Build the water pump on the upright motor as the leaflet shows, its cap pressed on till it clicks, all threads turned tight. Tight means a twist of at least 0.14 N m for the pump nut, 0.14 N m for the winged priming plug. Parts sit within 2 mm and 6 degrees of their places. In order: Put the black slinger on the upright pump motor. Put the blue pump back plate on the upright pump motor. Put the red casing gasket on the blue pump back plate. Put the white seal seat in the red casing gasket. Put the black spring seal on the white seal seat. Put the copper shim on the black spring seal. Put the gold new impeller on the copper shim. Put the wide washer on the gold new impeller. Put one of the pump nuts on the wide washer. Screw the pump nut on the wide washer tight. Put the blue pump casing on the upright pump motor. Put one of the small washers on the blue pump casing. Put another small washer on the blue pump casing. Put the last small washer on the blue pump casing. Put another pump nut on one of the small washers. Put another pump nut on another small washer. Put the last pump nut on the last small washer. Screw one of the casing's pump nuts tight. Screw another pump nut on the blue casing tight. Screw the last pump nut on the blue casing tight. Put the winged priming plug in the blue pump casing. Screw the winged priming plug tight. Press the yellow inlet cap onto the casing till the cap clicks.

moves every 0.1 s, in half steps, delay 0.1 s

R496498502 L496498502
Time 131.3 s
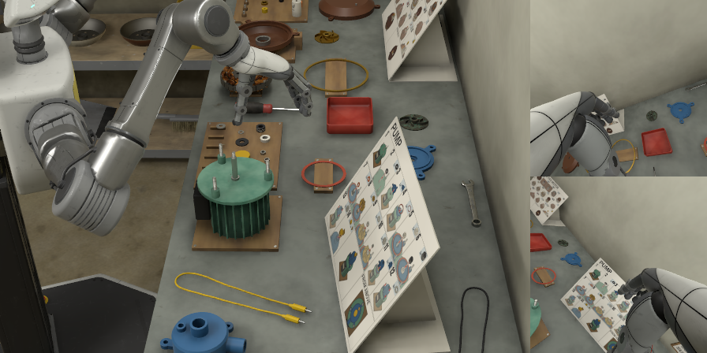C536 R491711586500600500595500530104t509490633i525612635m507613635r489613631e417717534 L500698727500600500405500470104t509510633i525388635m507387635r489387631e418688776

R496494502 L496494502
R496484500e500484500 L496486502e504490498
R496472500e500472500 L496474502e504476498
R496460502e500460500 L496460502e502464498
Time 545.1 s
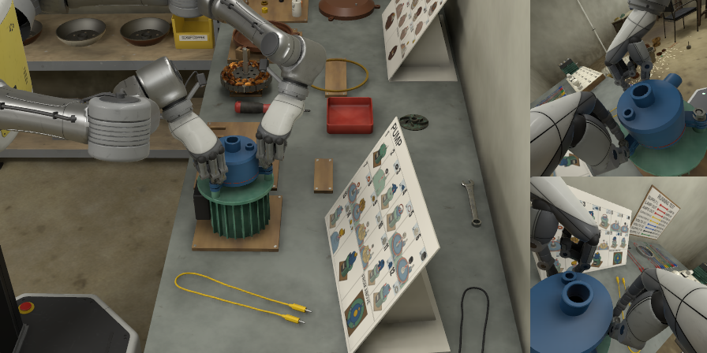C536 R460770619507599509578500438003t516536633i520564634m507547572r489544564e426694549 L488771632488599503514499599003t516463633i518435635m507453571r489455562e444703716

R498498498500406500500t500501500i500500499 L494496504498406500500t500499499i500502499e489428574
R498496496502420498500t500498501i497504501m500500508r500500507 L494496502498422498500t500498500
R500498496502432500500t499501500 L496498502498434498500t499499501i499502500m500500509r500502509e486404500
R500498498502444500500t501512496i500492497m500500504r500500504 L496498502498446498500t501490497i501509497m500500507r500501507
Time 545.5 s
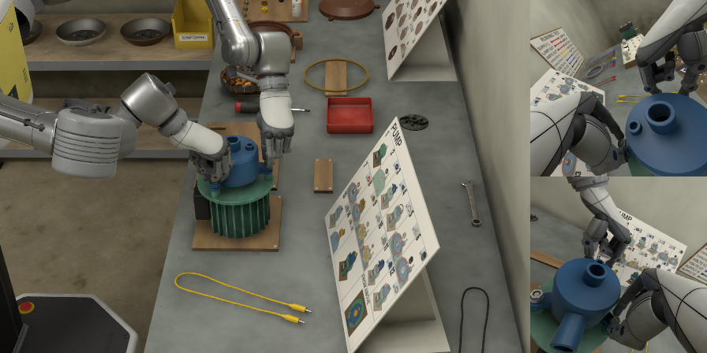C536 R460770619501599511599500489005t516536634i517567635m507547579r489544570e416692534 L488771633489599496460499592003t516464634i517436635m507453576r489457567e441685725

Rt503527489i504476490m500500497r500501498 L496496504498470498500t502477491i504522491m500500502r500500503
R498498500504500498500t504537482i506467483r500500497 L496498502498500498500t504467484i506531484m500500497r500500497
R498498502502532500500t504535483m500500497r500500497e518504522 L498498500500532500500t503469485r500500497
R498498504500556500500t504534483m500500497r500500497 L498498500500556500500t503469486m500500497r500500497
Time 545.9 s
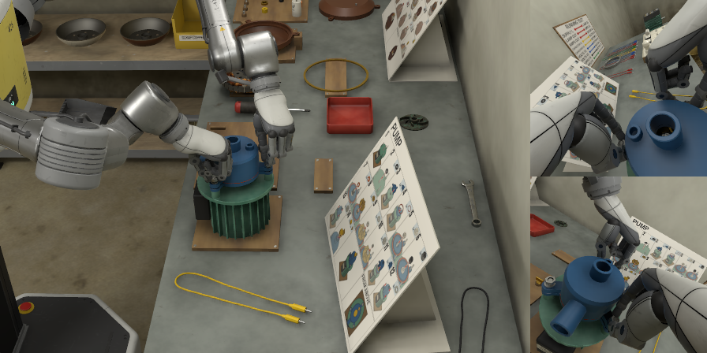C536 R459770618502599512599500487000t517539633i519562633m507547576r489544567e415692533 L488771632489599496461499592000t517462633i519439634m507453575r489456566e441682725

R498498504500568500500t504534483m500500497r500500497 L498498502500570500500t503473488i504524488m500500497r500499497
R496498504500582500500t504533484i505472486m500500497r500501497e553510575 L498498500500584500500t503475490i504523490m500500497e513600458
R496498504498596500500t504531485i505474487m500500497r500501497 L498498498500596502500t502477491i504521491m500500497r500499497
R496498504498602500500t503529486i504476488m500500497r500501497e554514595 L498498498500602502500t502479492i504519492m500500497e506560372
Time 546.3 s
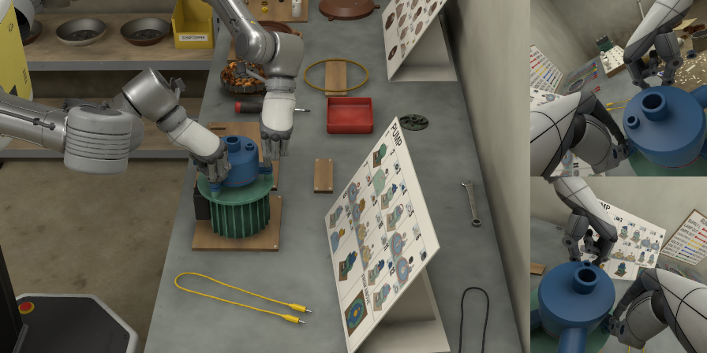C536 R459770619508599510575501434000t517539633i517562633m507547572r489545563e425695546 L488771632489599503519499598000t517461633i517438634m507453571r489455563e444702719

R496498504498592502500t502520492i503483493r500500499e541500583 L496498498500594502500t501486495i502514495m500500498
R496498504498556502500t500506498i501495498m500500501r500500501 L496496498500558502500t500496499i500504499m500500501r500500501
R498498502498510500500t500499500i499500500m500500502 L494498500500510502500t500501500i498501499m500500502
R500498502498456500500i501500500e488490474 L496498502502458500500i500500499
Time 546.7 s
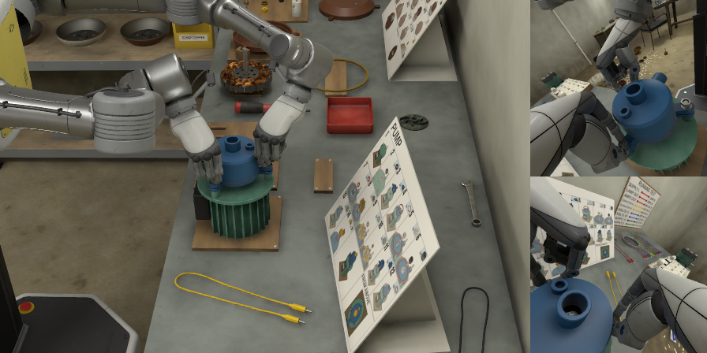C536 R459770619511599506544501410001t517538633i517564634m507547571r489545563e430695557 L488771632490599506556500583002t516463633i517437635m507453571r489455563e444707703

R500498500498418500500t500499500i501500500 L498498506502418500500t500500499i500499500
R498498500500400500500e455486419 L498496506500400500500t500500499e494456614
R498498498500400500500i499503501m499500508r500498508 L496498506496402498500t499503501i499497501m499499505r500501506
R498498496500414498500t500505499i499498500m499500506r500499507 L494496504496416498500t500499501i500501500m499500508r500502508e487420556
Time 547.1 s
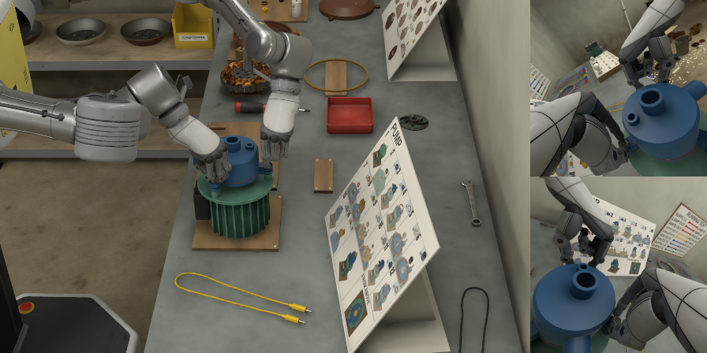C536 R460770619505599510589500454003t516536633i518565634m507547574r489544565e422691542 L488771633488599501495498600005t516465633i517435635m507453573r489455564e443697724

R498498496502430498500t501512497i500492498m500500501r500500502 L494498502496430498500t500494499i500505498m500500505r500501505
R500498498502438500500t501515496i501488496r500500497e457492447 L498498502498438498500t500500501i500499500m500501504r500500503e486394476
R502498498502456500500t500510497i501492497m500500497r500500497 L496498502498458500500i499497501m500500502r500500502
Rt500507498i501495498m500500497r500500497 Lt499503501
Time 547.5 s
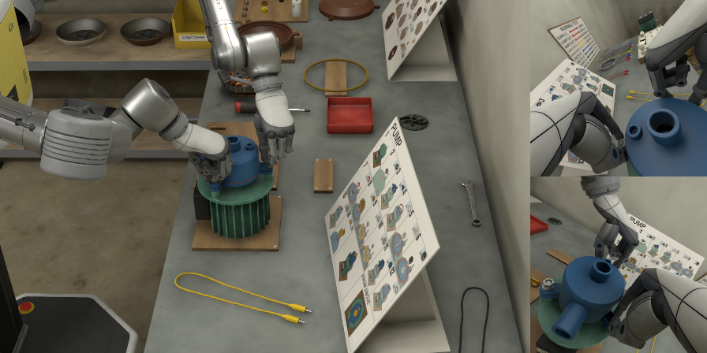C536 R459770619500599511600500498000t517539633i517563634m507547575r489544566e414690532 L487770632489599494452500588006t516465635i517433635m507453580r489457571e440677723

Rt500505499i500498500m500500497r500500497 Lt500501500
Rt500503499i500499500m500500497r500501497
Rt500502499i500501500m500501497
Ri500502500m500500499r500501500
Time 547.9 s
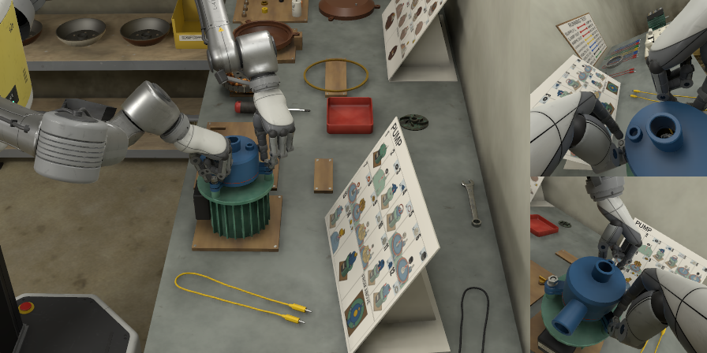C536 R460770619500599512600500498002t516537634i517564634m507548571r489545563e413690531 L488771633489599494452500588007t516466634i516433636m507453580r489457572e440676722

Rt500507498i500498499m500500502r500500502 Lt501497500i501504500
R498500500500502500500t501516495i502487496 L496498502500502500500t501494498i501506498r500500499
R498500500500514500500t503528488i504475489m500500501r499500500 L498498502500512500500t500499500i500502500r500500499
R498498502500538500500t504534483i506470484m500501498r500501498 L500500500500536500500t500498499i500503499
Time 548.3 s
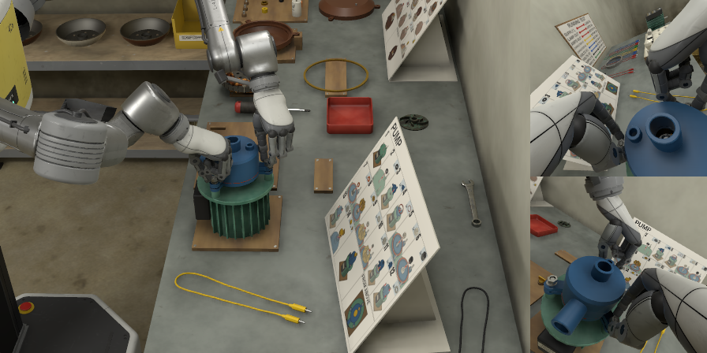C536 R459771618501599512600500490000t517539633i521562634m507547573r489545564e414690532 L488770632489599495458500591003t516464634i517436635m507453580r489457571e440678724

R498498502500556500500t504532484i504472485m500500497r500501497e537508543 L500498500500556500500t500491498i501509498m500500498r500500499
R500498504500568500500t503530486i501474487m500500497r500501497 L498498502500570500500t502483494i503516494m500500496r500500497
R498498504500584500500t503529487i503476488m500501497e555504581 L498498500500584500500t502481493i503518493e511594448
R496498504498598500500t503528488i504478490 L498498498500596500500t501484495i503516494m500500497r500500497
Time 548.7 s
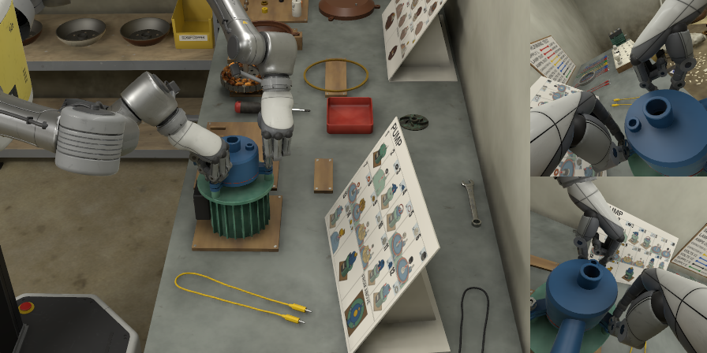C536 R459770618507599511580501440000t517539633i519562634m507549569r489546561e422692542 L488771633489599502511500599000t517461633i517438635m507453577r489457568e443699723

R496500504498602500500t503525490i503480492r500501499 L498498498500602502500t501488496i502514495m500500497r500500497
R496500504498590502500t502516494i502487495e539516577 L496498498500590502500t500493498i501507498m500500498r500500498
R498498502496552502500t500504499i501497499m500500501r500499500 L494498498502552502500t500499499i500502499m500500501r500500501
R500498502496504500500t500499500i499500500r500499501 L496498500502504500500t500501500i500500499
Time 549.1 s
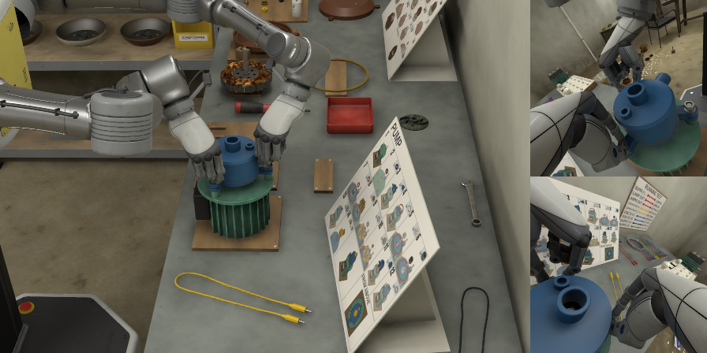C536 R459771619511599506542501409001t517538633i519563634m507549568r489547560e430694557 L488771632490599506557501582002t516463634i517437635m507452575r489457566e444707702

R500498502498452500500 L498498502502452500500i500499500r500500502e503482562
R500498500500414500500t500500499i500500499 L500498506502416500500i500499500
R498498498500400500500t500500499i500501499e453488415 L498496506500400500500t500500499i500499500
R498498498500402498500t500501500i499499499 L496496504498402498500
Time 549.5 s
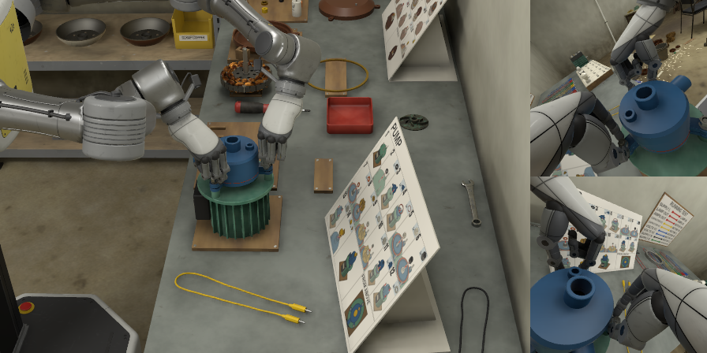C536 R460771619507599509580500441004t516536633i519564634m507549569r489546561e424692546 L488771633488599503511499599004t516464634i517435635m507452576r489457568e444701720

R498498498502416498500t500501500i498503501m499498511r500498510 L496496504498416498500
R498500498502430500500t501510498i499495499m500498509r500498508e453494437 L496498502498430498500t500499500e486406510
R500498498502438500500t502519494i502485495m500499504r500499503 L496498502498438498500t499502501i499499500m500501504r500500503
R500498498502462500500t503530487i504473488m500500497r500500497 L496496502496462500500t499503501
